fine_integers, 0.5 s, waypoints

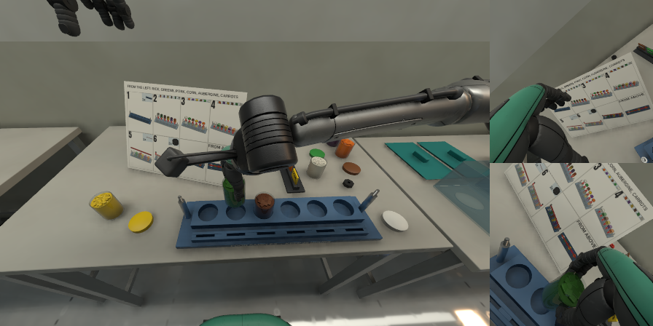R 389 10 145, 0 0 -100, 96 26 0, 46, tips 15 16 124, 23 77 125, 6 77 125, -10 43 56, -22 41 51. L 443 173 426, 0 0 -100, -100 0 0, 96, tips 15 12 123, 21 -106 124, 4 -106 125, -13 -107 122, -28 -104 102. Base. Head -2 34. Camera 151 -4 435, 73 -3 -68, -4 -100 1
38939,959,14465,-19042,-24958,-12,4555,1460,1615,12403,2334,7674,12548,641,7664,12498,-1003,4328,5576,-2176,4145,5121,44329,17345,42610,-22196,22230,-5,9600,1508,1200,12309,2110,-10567,12423,397,-10621,12529,-1254,-10690,12154,-2814,-10440,10220,0,0,0,-402,6019

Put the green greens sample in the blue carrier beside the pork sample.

38838,899,9170,-18889,-24768,-272,3111,1525,3311,12105,2241,6733,12421,601,6825,12293,-1034,4274,5587,-2105,4056,5205,44338,17372,42611,-22197,22231,-9,9600,1508,1200,12309,2110,-10567,12423,397,-10621,12529,-1254,-10690,12154,-2814,-10440,10220,0,10,0,-375,5997
